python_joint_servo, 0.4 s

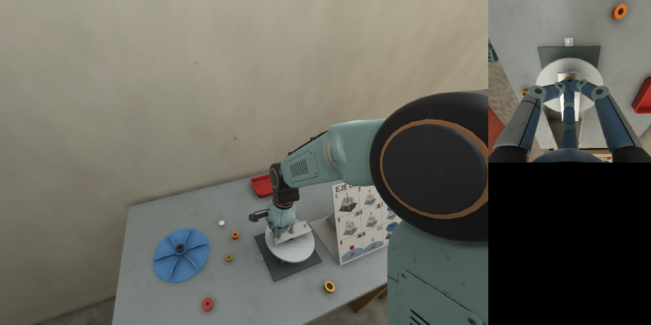R joints -7 15 117 -2 41 25, 406 47 150, 1 0 -100, 95 -30 1, 0, tips 0 -7 147, 6 3 147, -7 3 147. Torso joints 278. Base. Camera 56 200 721, 79 -9 -61, -12 -99 0
arm.servo_j([-0.114, 0.254, 2.034, -0.030, 0.713, 0.444])
arm.gripper.move(0.000)
arm.move_thumb(0.000, -0.007, 0.147)
arm.move_index(0.006, 0.003, 0.147)
arm.move_middle(-0.007, 0.003, 0.147)
torso.move(0.278)
base.move(0.000, 0.000, 0.000)

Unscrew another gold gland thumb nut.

arm.servo_j([-0.111, 0.273, 2.032, -0.028, 0.698, -0.548])
arm.move_thumb(0.000, 0.000, 0.143)
arm.move_index(-0.001, -0.001, 0.142)
arm.move_middle(0.002, -0.001, 0.142)
